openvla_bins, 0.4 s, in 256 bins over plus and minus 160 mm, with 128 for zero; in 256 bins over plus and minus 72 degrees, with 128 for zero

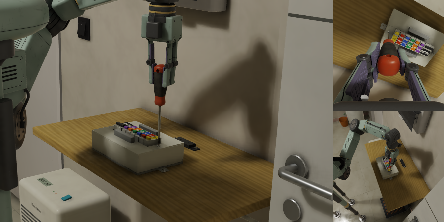R -14 -82 1333, -3 96 28, -88 -16 45, 30. Base. Camera 543, 3 -96 -29

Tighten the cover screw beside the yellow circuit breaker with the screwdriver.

127 128 128 131 41 103 43 128 128 128
